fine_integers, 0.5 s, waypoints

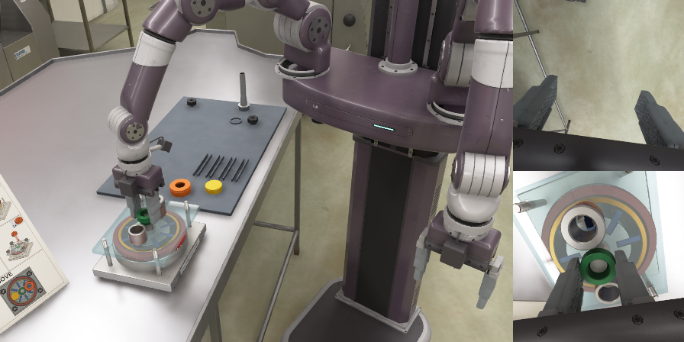R 491 -317 926, 0 0 -100, -23 97 0, 39. L 377 311 993, 0 0 -100, 0 100 0, 94. Base. Camera 1026 430 1630, -64 -52 -56, -61 79 -3
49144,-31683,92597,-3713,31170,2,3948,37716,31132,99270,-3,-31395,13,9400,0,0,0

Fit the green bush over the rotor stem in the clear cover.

49105,-31686,91285,-3784,31174,2,2965,37713,31144,99265,-3,-31406,-3,9400,-21,-2,0
